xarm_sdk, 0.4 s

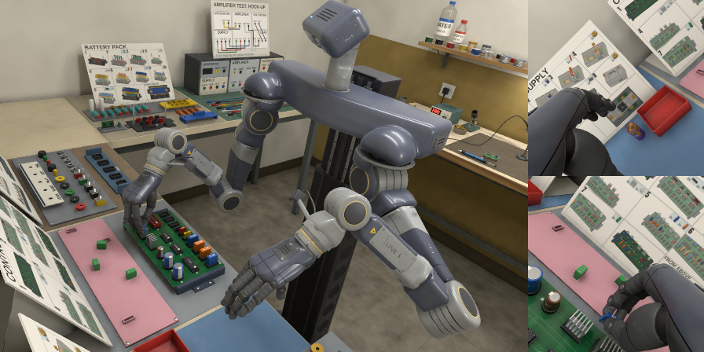R 453 -200 82, 7 15 -99, 96 25 11, 0, tips 15 41 123, 24 54 125, 6 54 124, -10 43 56, -22 42 51. L 439 236 192, 19 -4 -98, -96 20 -20, 96, tips 15 12 123, 21 -106 124, 4 -106 125, -13 -107 122, -28 -104 102. Base. Camera 832 599 741, -62 -62 -48, -75 64 14
right.set_servo_cartesian([453.1, -199.6, 82.4, 173.8, -7.1, 105.5])
right.set_gripper_position(0)
right.move_thumb(15.5, 41.1, 123.0)
right.move_index(23.7, 54.2, 124.8)
right.move_middle(6.0, 54.3, 124.5)
right.move_ring(-10.0, 43.3, 55.7)
right.move_little(-21.8, 41.6, 51.0)
left.set_servo_cartesian([439.5, 236.0, 191.6, -168.7, -0.1, -101.6])
left.set_gripper_position(850)
left.move_thumb(15.1, 12.0, 123.1)
left.move_index(21.1, -105.7, 124.2)
left.move_middle(4.0, -106.2, 125.3)
left.move_ring(-12.5, -106.9, 121.5)
left.move_little(-28.1, -104.4, 102.2)
base.move(0.0, 0.0, 0.0)

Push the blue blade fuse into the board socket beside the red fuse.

right.set_servo_cartesian([443.3, -199.1, 82.9, 173.7, -4.9, 98.5])
right.move_thumb(22.6, 85.1, 92.1)
right.move_index(17.6, 29.1, 110.7)
right.move_middle(4.3, 32.1, 109.8)
right.move_ring(-10.4, 42.7, 55.7)
right.move_little(-21.2, 41.2, 51.8)
left.set_servo_cartesian([440.2, 235.6, 191.2, -168.7, 0.0, -101.6])
base.move(0.0, -0.1, 0.0)
